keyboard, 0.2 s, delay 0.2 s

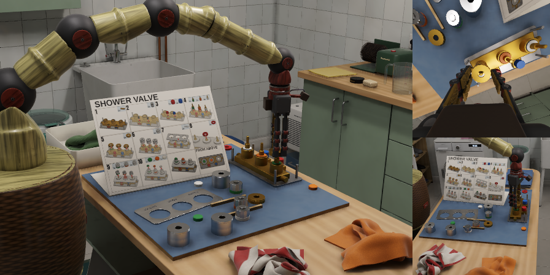R 229 631 1757, 0 100 -1, -16 1 99, 51. Base. Camera 755, 0 32 95, 100 -1 0

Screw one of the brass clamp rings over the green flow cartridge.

> a1 f2 s1 x10
